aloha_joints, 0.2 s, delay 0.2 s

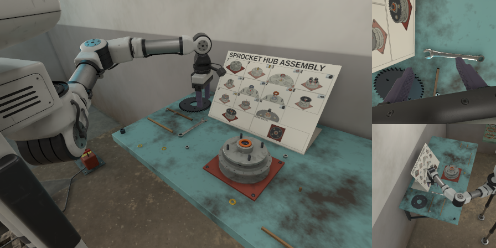R joints -35 104 91 94 76 88 29, 762 -116 115, -1 0 -100, -100 -4 1, 74. Torso joints 596. Base. Camera 75 -438 500, 71 44 -55, 47 -88 -9
[-0.612, 1.816, 1.591, 1.640, 1.325, 1.541, 0.509, 0.67, 0.596, 0.000, 0.000, 0.000]

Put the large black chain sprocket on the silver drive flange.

[-0.640, 1.758, 1.653, 1.414, 1.380, 1.522, 0.656, 0.67, 0.596, 0.000, 0.000, 0.000]
